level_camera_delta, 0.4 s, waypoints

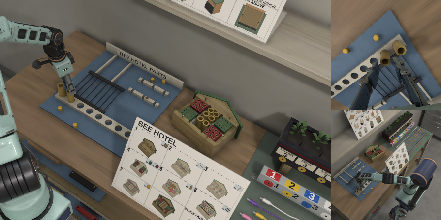R -291 1093 972, 11 99 7, -57 0 82, 38. Base. Camera 1201, 7 78 63, 100 -9 0

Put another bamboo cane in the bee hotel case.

R500507500500500501500 B500500500
